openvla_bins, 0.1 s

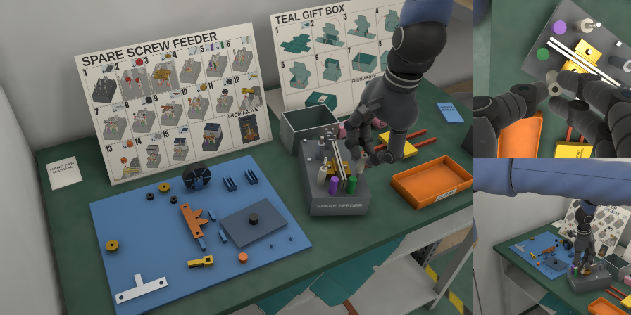R 265 -7 854, -8 68 73, -51 -66 55, 2, tips 0 -14 177, 15 14 179, -15 6 177. Base. Camera 734, 0 -73 -69

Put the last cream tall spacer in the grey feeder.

128 132 132 128 128 128 0 128 129 128 128 128 128 128 128 128 128 128 128
